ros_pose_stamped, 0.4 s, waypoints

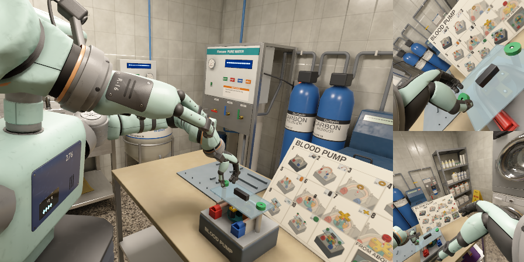R 373 -158 438, 22 80 -55, 96 -29 -4, 81, tips 13 -10 103, 18 89 104, 3 90 105. L 514 186 164, 0 0 -100, -82 -57 0, 31, tips 19 -18 105, 20 -61 105, 5 -62 105. Base. Camera 402 -474 516, 1 96 -28, 100 0 5
right_pose: {position: {x: 0.3729, y: -0.1580, z: 0.4376}, orientation: {x: -0.714, y: -0.517, z: -0.367, w: 0.296}}
right_gripper: {position: 0.0806}
right_thumb: {thumb_x: 0.0126, thumb_y: -0.0103, thumb_z: 0.1033}
right_index: {index_x: 0.0178, index_y: 0.0890, index_z: 0.1043}
right_middle: {middle_x: 0.0034, middle_y: 0.0896, middle_z: 0.1053}
left_pose: {position: {x: 0.5140, y: 0.1858, z: 0.1639}, orientation: {x: -0.887, y: 0.461, z: -0.001, w: 0.002}}
left_gripper: {position: 0.0306}
left_thumb: {thumb_x: 0.0186, thumb_y: -0.0183, thumb_z: 0.1045}
left_index: {index_x: 0.0198, index_y: -0.0610, index_z: 0.1050}
left_middle: {middle_x: 0.0051, middle_y: -0.0619, middle_z: 0.1050}
base: {forward: 0.0000, left: 0.0000, turn_left: 0.000}

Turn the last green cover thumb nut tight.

right_pose: {position: {x: 0.3732, y: -0.1551, z: 0.4378}, orientation: {x: -0.715, y: -0.517, z: -0.367, w: 0.295}}
left_pose: {position: {x: 0.5348, y: 0.2096, z: 0.1630}, orientation: {x: -0.887, y: 0.462, z: 0.002, w: 0.001}}
left_gripper: {position: 0.0320}
left_thumb: {thumb_x: 0.0106, thumb_y: -0.0173, thumb_z: 0.1047}
left_index: {index_x: 0.0201, index_y: -0.0610, index_z: 0.1050}
left_middle: {middle_x: 0.0050, middle_y: -0.0620, middle_z: 0.1050}
base: {forward: 0.0000, left: 0.0001, turn_left: 0.000}
